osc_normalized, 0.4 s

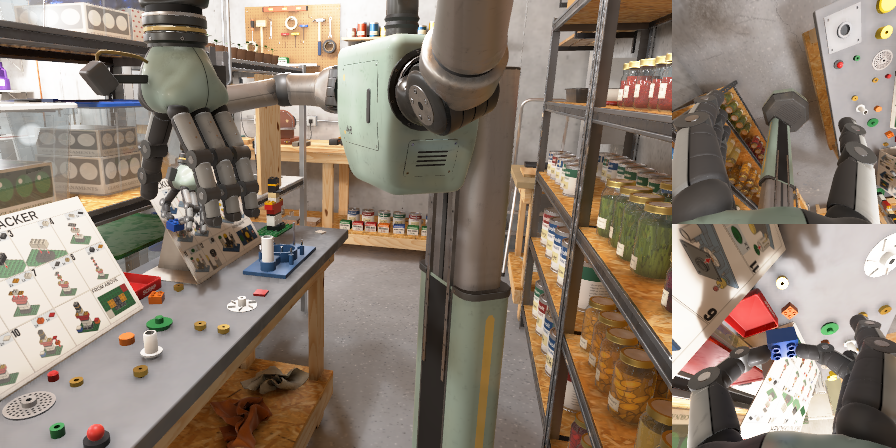R 491 -366 181, 28 23 -93, -62 79 0, 25, tips 0 -23 129, 23 79 144, 0 20 131, -23 79 144. L 465 386 398, 0 0 -100, 54 -84 0, 126, tips 0 76 145, 23 -74 147, 0 -74 147, -23 -74 147. Base. Camera 468 925 502, -29 -92 -25, -96 29 1

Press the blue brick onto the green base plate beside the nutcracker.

[0.002, -0.003, 0.002, -0.007, 0.004, 0.000, 0.83, 0.000, 0.000, 0.000, 0.000, 0.000, 0.000, 0.000, 0.000, 0.000, 0.000, 0.000, 0.000, 0.000, -0.005, 0.001, 0.004, -0.001, 0.000, -1.00, 0.000, 0.000, 0.000, 0.000, 0.000, 0.000, 0.000, 0.000, 0.000, 0.000, 0.000, 0.000, -0.315, -0.296, -0.361]
